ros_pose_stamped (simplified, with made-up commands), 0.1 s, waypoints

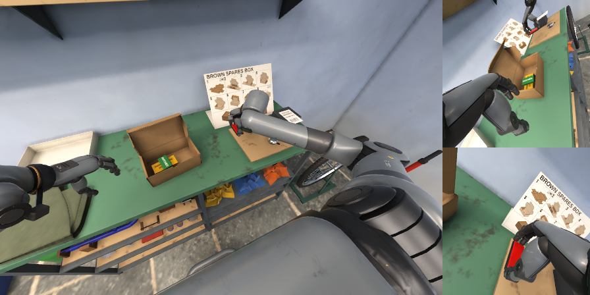R 571 -304 136, -1 -1 -100, 99 -12 0, 63, tips 16 10 124, 27 88 125, 6 91 125, -16 83 121. L 472 219 185, 11 0 -99, -67 74 -8, 59, tips 16 -9 124, 27 -84 125, 6 -85 124, -16 -84 121. Base. Head -24 50. Camera 121 -31 608, 59 -26 -76, -40 -92 0
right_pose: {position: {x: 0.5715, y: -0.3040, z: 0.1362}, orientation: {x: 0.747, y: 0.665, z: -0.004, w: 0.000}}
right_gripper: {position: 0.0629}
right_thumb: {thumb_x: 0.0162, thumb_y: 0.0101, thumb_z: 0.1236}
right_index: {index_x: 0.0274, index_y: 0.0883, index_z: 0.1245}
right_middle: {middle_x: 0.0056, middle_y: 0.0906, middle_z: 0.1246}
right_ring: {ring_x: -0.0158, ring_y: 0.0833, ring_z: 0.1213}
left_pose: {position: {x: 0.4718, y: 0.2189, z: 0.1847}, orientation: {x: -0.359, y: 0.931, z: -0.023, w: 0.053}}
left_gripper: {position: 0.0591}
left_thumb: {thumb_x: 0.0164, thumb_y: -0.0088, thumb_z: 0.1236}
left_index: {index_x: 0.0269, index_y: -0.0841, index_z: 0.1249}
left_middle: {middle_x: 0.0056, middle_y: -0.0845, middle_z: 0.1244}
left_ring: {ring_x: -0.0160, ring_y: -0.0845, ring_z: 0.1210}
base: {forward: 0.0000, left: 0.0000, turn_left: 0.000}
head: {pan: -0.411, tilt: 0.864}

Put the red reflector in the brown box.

right_pose: {position: {x: 0.5320, y: -0.1861, z: 0.1378}, orientation: {x: 0.720, y: 0.694, z: -0.003, w: -0.006}}
right_gripper: {position: 0.0467}
right_thumb: {thumb_x: 0.0187, thumb_y: 0.0309, thumb_z: 0.1216}
right_index: {index_x: 0.0263, index_y: 0.0746, index_z: 0.1246}
right_middle: {middle_x: 0.0056, middle_y: 0.0824, middle_z: 0.1243}
right_ring: {ring_x: -0.0161, ring_y: 0.0839, ring_z: 0.1212}
left_pose: {position: {x: 0.4725, y: 0.2190, z: 0.1844}, orientation: {x: -0.359, y: 0.931, z: -0.023, w: 0.053}}
left_gripper: {position: 0.0595}
left_thumb: {thumb_x: 0.0165, thumb_y: -0.0085, thumb_z: 0.1236}
left_index: {index_x: 0.0269, index_y: -0.0843, index_z: 0.1249}
left_middle: {middle_x: 0.0056, middle_y: -0.0851, middle_z: 0.1244}
left_ring: {ring_x: -0.0157, ring_y: -0.0841, ring_z: 0.1210}
head: {pan: -0.404, tilt: 0.863}
